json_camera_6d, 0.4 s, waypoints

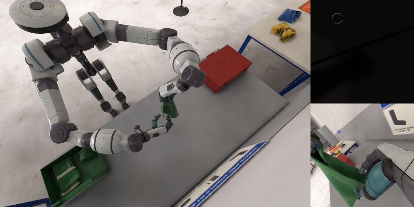R 54 93 986, 25 -64 72, 97 19 -16, 37, tips 22 29 153, 30 86 155, 6 86 154. L 78 -31 875, 11 42 90, 99 -14 -6, 0, tips 19 -47 154, 30 -63 155, 6 -61 154. Base. Camera 1988, -7 -42 -90
{"right": {"position": [0.054, 0.093, 0.986], "rotation": [0.035, -0.742, -0.669, 0.967, 0.195, -0.165], "gripper": 0.037, "thumb": [0.022, 0.029, 0.153], "index": [0.030, 0.086, 0.155], "middle": [0.006, 0.086, 0.154]}, "left": {"position": [0.078, -0.031, 0.875], "rotation": [-0.101, -0.898, 0.428, 0.989, -0.138, -0.057], "gripper": 0.000, "thumb": [0.019, -0.047, 0.154], "index": [0.030, -0.063, 0.155], "middle": [0.006, -0.061, 0.154]}, "base": [0.000, 0.000, 0.000]}

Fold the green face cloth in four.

{"right": {"position": [0.058, 0.075, 1.005], "rotation": [0.035, -0.742, -0.670, 0.967, 0.195, -0.165], "gripper": 0.032, "thumb": [0.021, 0.032, 0.153], "index": [0.030, 0.083, 0.154], "middle": [0.006, 0.085, 0.155]}, "left": {"position": [0.078, -0.031, 0.875], "rotation": [-0.100, -0.898, 0.428, 0.989, -0.138, -0.058], "gripper": 0.000, "thumb": [0.025, -0.082, 0.139], "index": [0.028, -0.039, 0.144], "middle": [0.007, -0.053, 0.149]}, "base": [0.000, 0.000, 0.000]}
